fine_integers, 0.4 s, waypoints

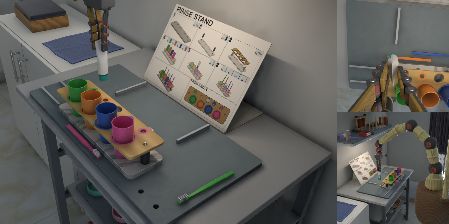R 565 -289 1047, 0 1 -100, -23 -97 -1, 16. Base. Camera -259 -968 1519, 73 39 -56, 49 -87 5
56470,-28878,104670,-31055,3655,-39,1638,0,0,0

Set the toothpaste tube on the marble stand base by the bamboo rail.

51825,-36564,106545,-30654,-6930,11,1452,-1,19,1
